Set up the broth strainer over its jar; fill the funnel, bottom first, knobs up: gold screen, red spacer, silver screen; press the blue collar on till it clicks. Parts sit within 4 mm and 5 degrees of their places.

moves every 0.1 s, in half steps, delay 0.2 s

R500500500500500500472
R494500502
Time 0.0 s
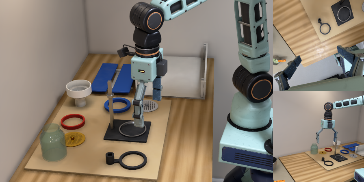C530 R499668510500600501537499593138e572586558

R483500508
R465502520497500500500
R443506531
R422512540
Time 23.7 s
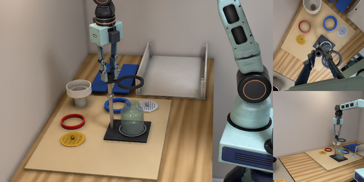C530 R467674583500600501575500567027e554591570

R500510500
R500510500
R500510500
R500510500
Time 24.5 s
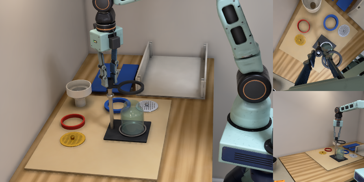C530 R467679583500600500575500567027e553591570

R500510500
R500510500
R500510500
R500512500
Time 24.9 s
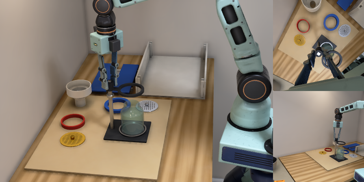C530 R467681583500600500575500567027e553591570

R500512500
R500510500
R500510500
R500510500
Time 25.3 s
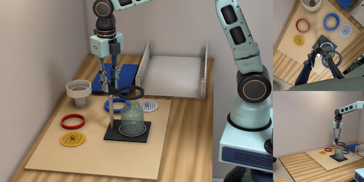C530 R467684583500600500575500567027e552592570

R500508500
R500508500
hold
R500500500
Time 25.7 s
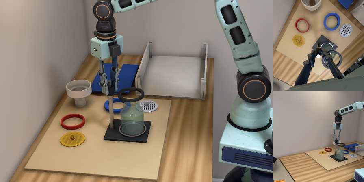C530 R467686583500600500575500567027e552592571

hold
hold
hold
hold
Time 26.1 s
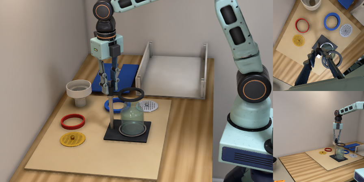C530 R467686583500600500575500567027e552592571

hold
R500500500500500500517
hold
hold
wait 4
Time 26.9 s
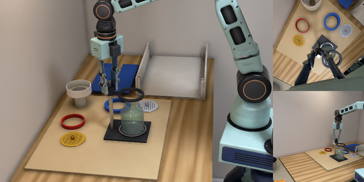C530 R467686583500600500575500567035e552592571

R500492500
R500480500
R500460500
R500442500
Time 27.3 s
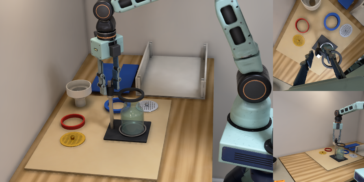C530 R467685583500600500575500567044e552592571

R495440506
R489454519500500500540
R475480540499500498540
R461506560499500498540
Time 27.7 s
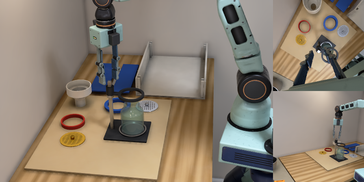C530 R467674583500600501575500567044e554591570

R450528576500502500540
R447542581501502502540
R447548581501502502540
R448552580501502502527
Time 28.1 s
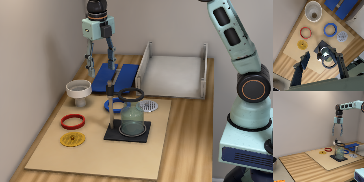C530 R459674595500600500575500566082e544596575

R448554580501502502500
R449554577501502502500
R449556575
R452554572501502502500
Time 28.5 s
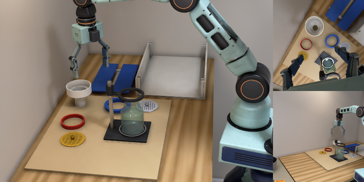C530 R447685613500600500576500565123e530607584

R459546562
R468538550
R478526534
R484516522
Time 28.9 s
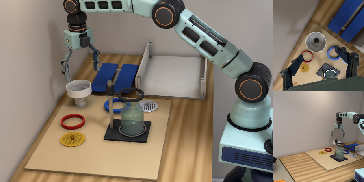C530 R437696628501600500577500564123e518624593

R491506512
hold
R500500500
hold
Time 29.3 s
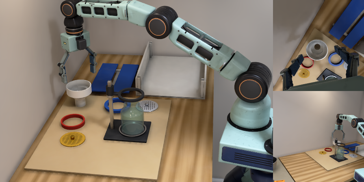C530 R434700634500600500577500564123e514633597

hold
R499506498
R499516496
R497530492
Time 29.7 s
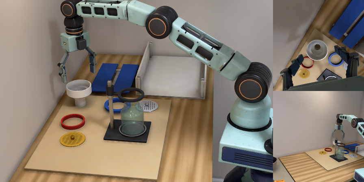C530 R434700634500600500577500564123e514633597

R494542489
R495546491
R498540497
R498528501
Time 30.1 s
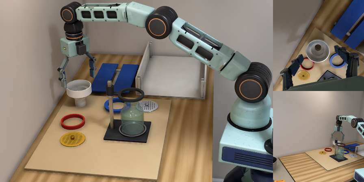C530 R433707632500600500577500564123e514633596

R500518503
R500508500
hold
R500500500
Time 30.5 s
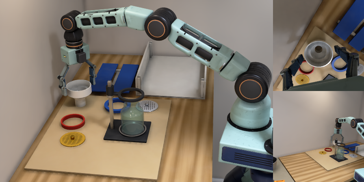C530 R433713632500600500577500564123e513634596

R500500500500502500469
hold
R500500500500500500500
hold
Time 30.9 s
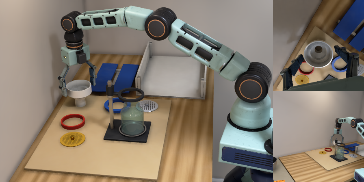C530 R433714632500600500577500563123e513634596

hold
hold
hold
hold
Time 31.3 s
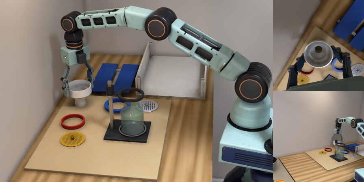C530 R433714632500600500577500563100e513634596

R500488500500500500490
R502472499
R506446498
R514426495
R535416486
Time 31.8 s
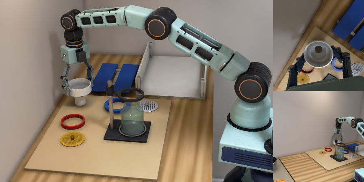C530 R433711632500600500577500563100e513633596

R555414476
R569420465
R575430457
R576438451
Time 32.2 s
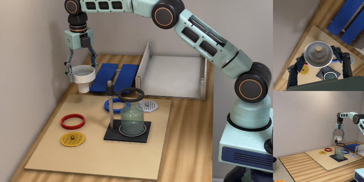C530 R440694629499600500577500563100e521620593

R576444444
R575448437
R574452433
R571458428
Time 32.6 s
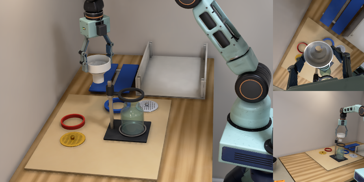C530 R456680619499600501577500564100e538601584

R569464422
R567470416
R561476412
R551488413498500497500
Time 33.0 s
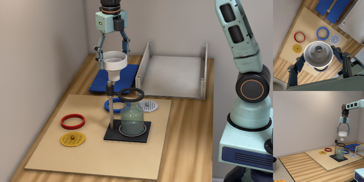C530 R472671603499600501577500564100e556591575

R542500417
R529520440
R515538463
R505554484
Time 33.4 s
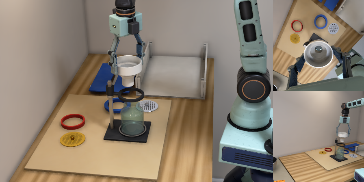C530 R484668585500600501577500564100e571586568

R501558494
R499544498
R498524501
R500510500
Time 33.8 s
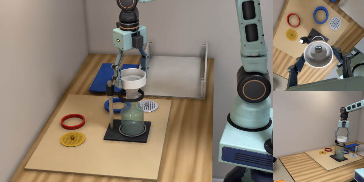C530 R487678580500600500577500564100e571586567

R500502500
hold
hold
hold
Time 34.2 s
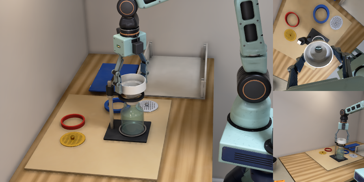C530 R486682580500600500577500564100e570586568

R499502498
R497506500
R497508500
R499510498
R500510500
R500510500
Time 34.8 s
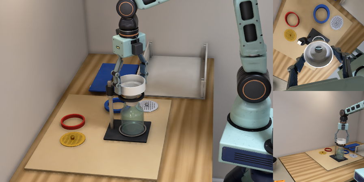C530 R486683580500600500577500564100e569586568

R500508500
R500508500
R500508500
R500510500
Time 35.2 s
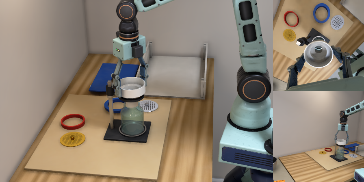C530 R486685580500600500577500564100e569587568

R500510500
R500508500
R500508500
R500508500
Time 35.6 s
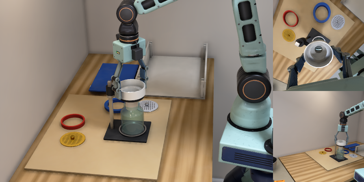C530 R486688580500600500577500564100e568587568

R500508500
R500500500500500500500
hold
hold
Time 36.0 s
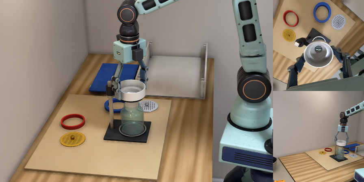C530 R486688580499600500577501564100e568587568

hold
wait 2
R500500500502500499516
hold
hold
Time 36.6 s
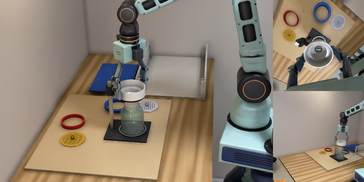C530 R486688580499600500577501564100e568587568

hold
hold
R500494500
R500482500
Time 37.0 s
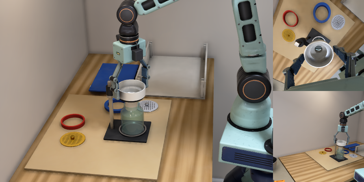C530 R486688580500600500577500564116e568587568

R502466499
R502454499
R498454494
R493462488500500500460
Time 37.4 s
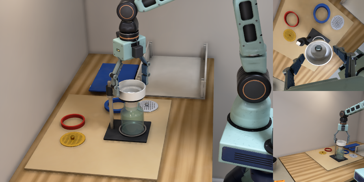C530 R486684580500600500577500564116e569586568

R481472469500500500460
R465476448500500500460
R447484437499500498460
R428490436499500498460
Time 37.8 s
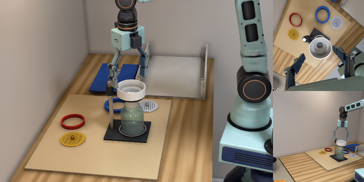C530 R484675576499600500577500564107e570586567

R414504450500500500460
R407518468500500500467
R406532489
R409544507
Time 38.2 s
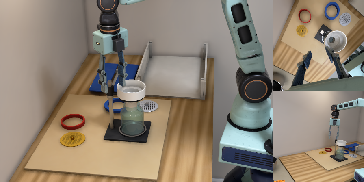C530 R469673563500600500577499564052e556590566

R416556522
R425566530
R436574534
R444580535
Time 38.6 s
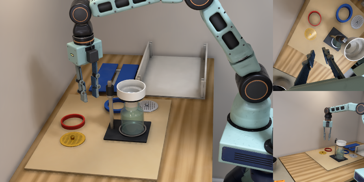C530 R450682563501600500577499564034e536600567

R453584531
R464586525
R475574517
R483562511
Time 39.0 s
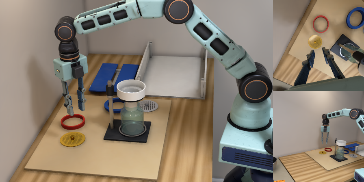C530 R437700569501600500577499564034e523611570

R490544503
R496528501501500502500
R497512500
R500504500
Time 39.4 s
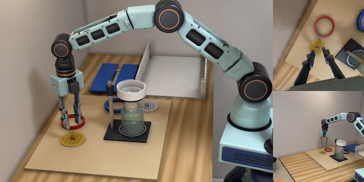C530 R433714572501600500577500564034e517618571

hold
hold
R499508498
R499516496
R500528493
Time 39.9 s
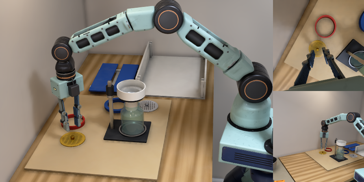C530 R433715572500600500577500564034e517618571

R498536491
R498536494
R498528497
R500520500
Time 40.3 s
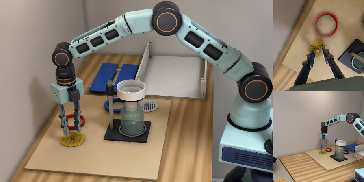C530 R433721570500600500577500564034e515620570

R500512500
R500504500
hold
R500500500500500500473
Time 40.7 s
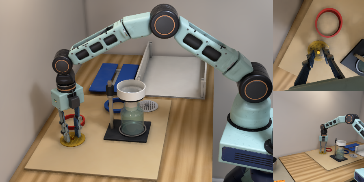C530 R432726570500600500577500564034e514622570

hold
hold
hold
hold
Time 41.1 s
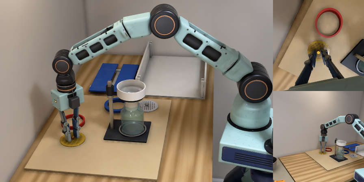C530 R432726570500600500577500564015e514622570

hold
hold
hold
R500490500
R502474499
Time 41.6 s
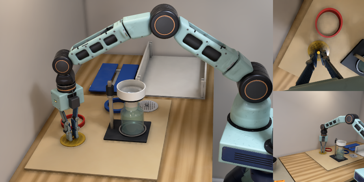C530 R432726570500600500577500564013e514622570

R503450498
R508430494
R516414488
R524404482
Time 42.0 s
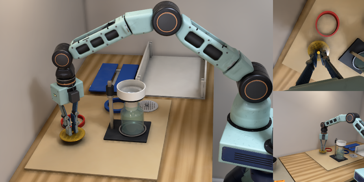C530 R433718569500600500577500564013e516619570

R535404476
R544410471
R554414471
R560418474
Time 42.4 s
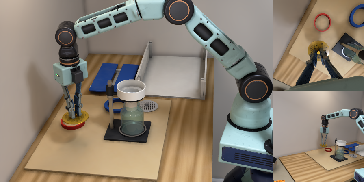C530 R439698565499600500577500564013e524610568

R570426479
R577432486
R584440498499500498500
R588446513
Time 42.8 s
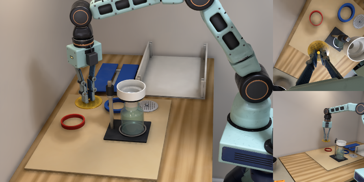C530 R453680560499600501577500564013e539599565

R590460532
R587472547
R576488560
R563504565
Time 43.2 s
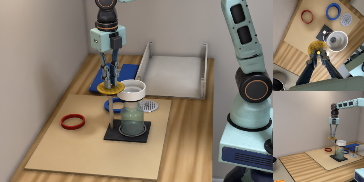C530 R472670565499600500577501564013e558589566

R545518559
R531526547
R516524528
R504518512
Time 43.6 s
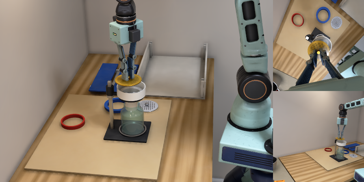C530 R485671577500600500577500564013e571586567

R501510504
hold
R500500500
hold
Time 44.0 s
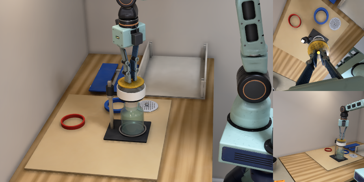C530 R486674580500600500577500564013e572586567

hold
R500504500
R500508500
R499512498
R500512497
R502510499
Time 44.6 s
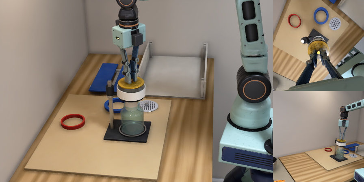C530 R486675580500600500577500564013e571586567

R500508500
R500510500
R500510500
R500510500
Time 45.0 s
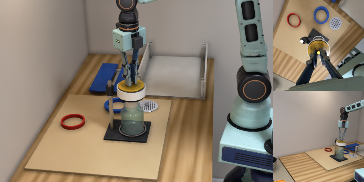C530 R486678580500600500577500564013e571586567

R500510500
R500510500
R500510500
R500510500
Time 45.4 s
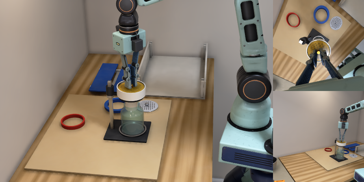C530 R486680580500600500577500564013e570586567

R500510500
R500510500
R500510500
R500512500
